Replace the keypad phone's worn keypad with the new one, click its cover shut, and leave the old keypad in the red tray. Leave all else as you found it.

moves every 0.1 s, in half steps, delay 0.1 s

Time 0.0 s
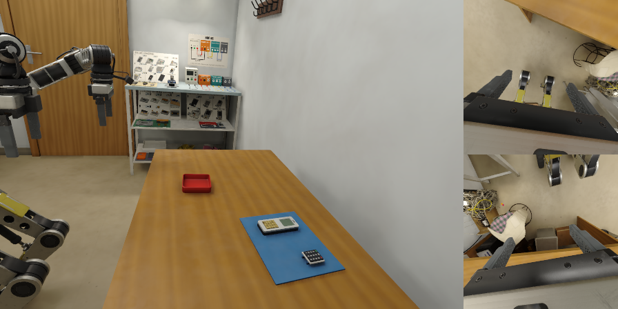C523 R383567393500600500475500597110e341514334 L395571471500600500525500403110e348528525

hold
B504500495
B515500483
B530499468
B543498455
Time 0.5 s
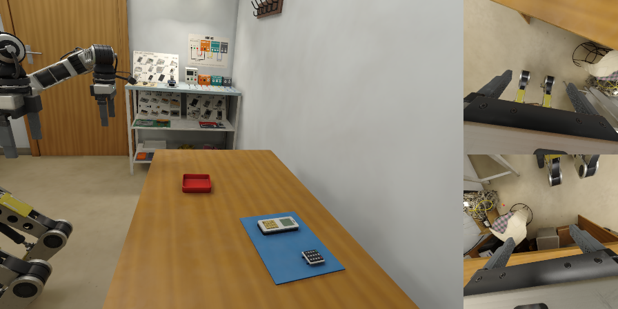C523 R385567390500600500479500598110e341514333 L400571468500600500521500402110e353528524

R502502499 L503502498 B552498445
B557497439
B557497439
R501500497 B552497444
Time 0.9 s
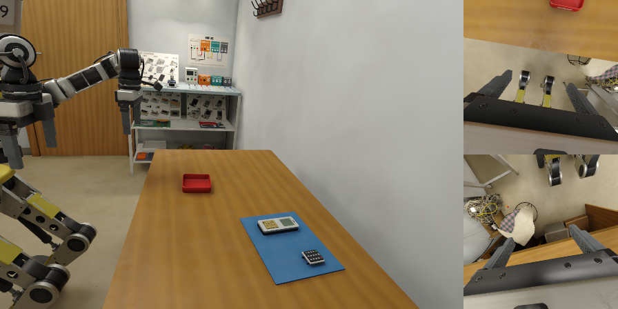C523 R399567379500600500496500600110e345514330 L427571453500600500504500400110e388528517

B543498453
B532499465
B517499481
R499498503 B507499497
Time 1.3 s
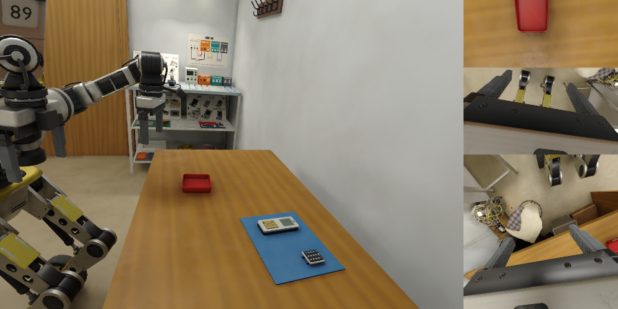C523 R408567368500600500509500600110e348514327 L446571438500600500491500400110e418528505

L497498502 B510500510
R501500502 B523501522
B538501532
L504502502 B549502540
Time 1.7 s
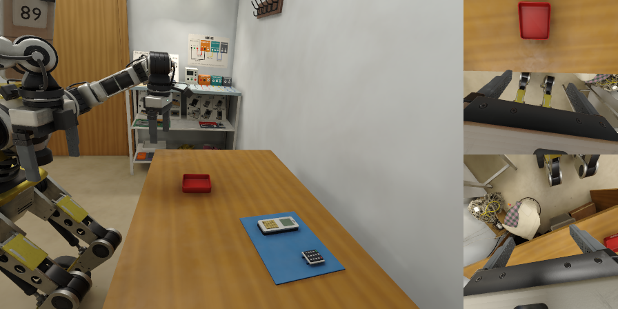C523 R421567372500600500503500600110e365514327 L455571444500600500497500400110e426528508

R503502501 B556502546
B560503550
R501500502 B560503550
B557503548
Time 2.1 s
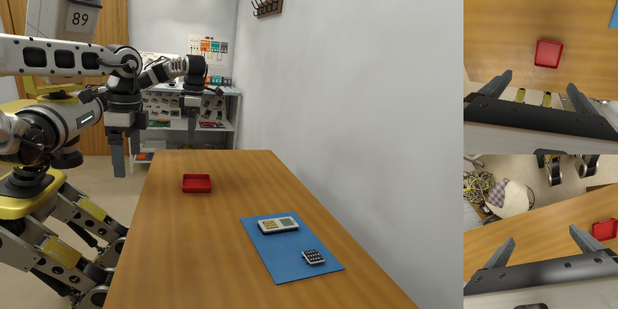C523 R453567383500600500490500600110e397513330 L477571459500600500510500400110e437528517

B551502543
B542501535
B530501526
B517501515
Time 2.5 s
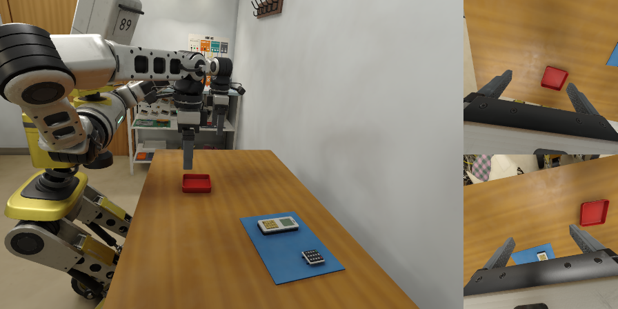C523 R480567397500600500478500598110e434513339 L495571475500600500522500402110e449528529

R496498498 L498498497
L498498497
hold
hold
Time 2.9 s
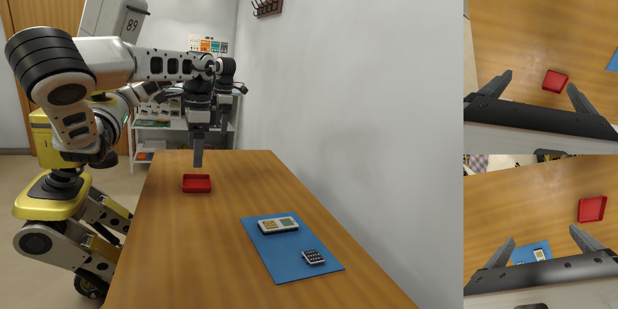C523 R483567399500600500476500597110e441513341 L496571477500600500524500403110e451528532

hold
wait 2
R503500498501500497500
R513500495501502495500
R522500490501502490500
